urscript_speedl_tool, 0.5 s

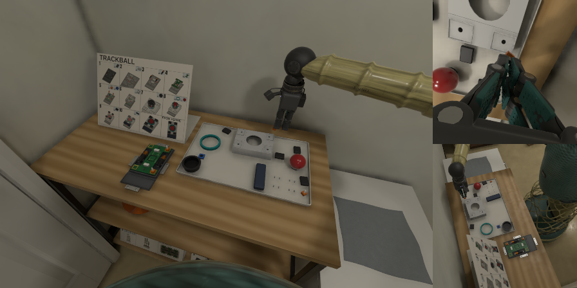R 244 470 582, 0 100 1, 28 -1 96, 4. Base. Camera 1369, 0 70 71, 100 0 0

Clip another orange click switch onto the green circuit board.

speedl(in_tool([0.228, -0.081, -0.010, 0.00, -0.01, -0.21]), a=5)
rq_move(254)
set_base([0.000, 0.000, 0.000])
